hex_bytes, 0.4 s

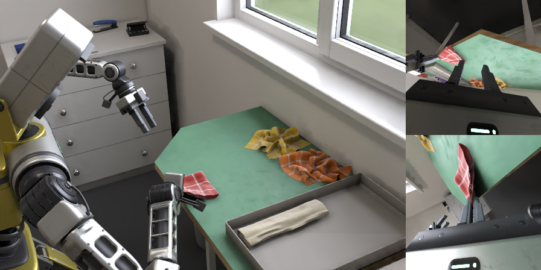R -109 834 1112, 11 55 83, -14 83 -54, 4. L -213 748 1352, 48 82 -33, 38 14 91, 40. Base. Camera 875, -3 50 86, 100 5 0

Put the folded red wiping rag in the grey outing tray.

8286647935DA7CD888FFF800800800800800800A1C800800800
